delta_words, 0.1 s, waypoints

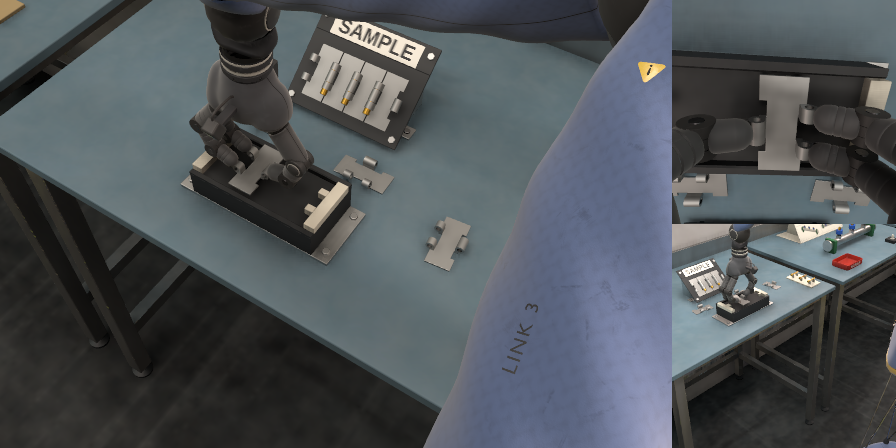R -99 711 618, -3 100 3, -84 -4 54, 41, tips 0 -34 159, 15 30 160, -15 29 160. Camera 776, 1 81 59, 100 -1 0

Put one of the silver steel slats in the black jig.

R down 8 tipaway 0 close 14t500508496i500493497m500492497
